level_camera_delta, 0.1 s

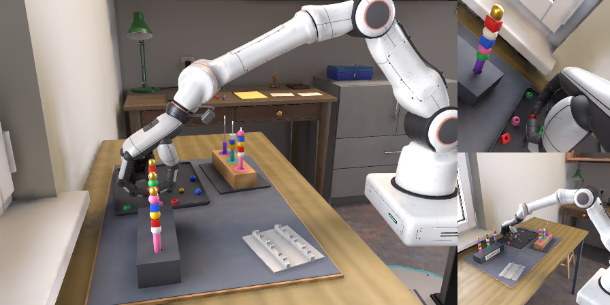R -185 396 825, -1 100 0, -95 0 -32, 0, tips 25 50 154, 26 82 156, 9 62 98, -14 57 88, -30 57 79. Base. Camera 427, 0 33 94, 100 0 0

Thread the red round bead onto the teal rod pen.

R515475514500500500501t500503499i501497499m500500497r500501497l500501497 B500500500
